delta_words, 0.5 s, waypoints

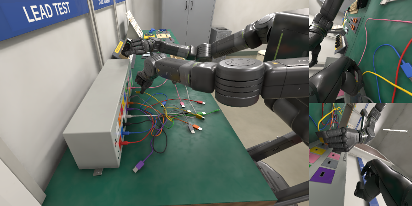R -138 232 753, -89 6 -45, 41 -32 -85, 10, tips 17 29 107, 18 65 108, 6 44 74, -10 41 66, -22 39 59. L -73 398 677, -47 88 2, -4 0 -100, 0, tips 18 -43 106, 19 -52 109, 7 -45 63, -10 -43 56, -22 -42 51. Base. Camera 431, -1 56 83, 100 2 0

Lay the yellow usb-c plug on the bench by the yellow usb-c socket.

R right 0t500500500i500500499m500500500r500500500l500500500 L right 3 down 6 away 3 cw 4 tipright 1t500493496i502510494m500500500r500500500l500500500 B500500500
